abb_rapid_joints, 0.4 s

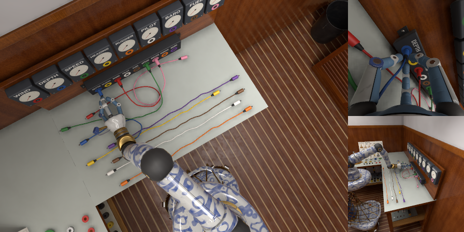R joints -16 66 9 98 22 -72 45, 723 181 910, 100 0 -8, 4 -86 51, 17, tips 0 -17 146, 14 8 147, -14 8 146. Torso joints 563. Base. Camera 342 51 2018, 16 -9 -98, -50 -87 0
MoveAbsJ [-16.5,65.8,9.1,97.7,22.0,-72.5,45.1], vmax, fine, tool0;
g_MoveTo 16.8;
Set_thumb [0.0,-16.9,146.3];
Set_index [13.6,8.0,146.9];
Set_middle [-14.4,8.0,146.1];
Set_torso [562.5];
Set_base [0.0,0.0,0.0];

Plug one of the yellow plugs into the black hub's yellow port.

MoveAbsJ [-16.5,63.1,9.4,102.0,21.9,-73.9,45.6], vmax, fine, tool0;
g_MoveTo 16.0;
Set_thumb [0.0,-16.1,147.1];
Set_index [13.3,8.0,146.7];
Set_middle [-14.8,8.2,146.2];
Set_base [0.2,0.1,0.0];
